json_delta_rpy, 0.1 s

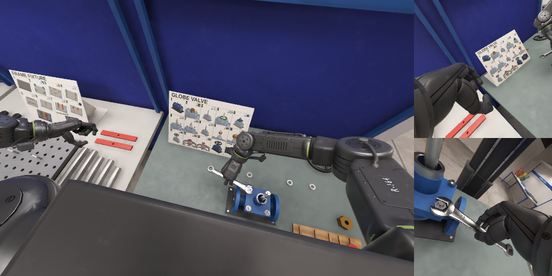R 319 -42 139, -6 2 -100, -93 37 6, 12, tips 12 25 104, 22 50 106, 5 51 105, -8 36 47, -18 35 43. L 301 482 319, 0 -40 -92, -93 33 -14, 15, tips 14 -20 90, 14 -59 92, 6 -36 62, -8 -34 55, -18 -33 50. Base. Head 13 59. Camera 118 18 796, 50 11 -86, 22 -98 0

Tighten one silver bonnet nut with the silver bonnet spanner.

{"right": {"position": {"x": 2.4, "y": -0.6, "z": 0.1}, "rotation": {"roll": 0.0, "pitch": 0.1, "yaw": -1.6}, "grip": 0.00}, "left": {"grip": 0.19}}
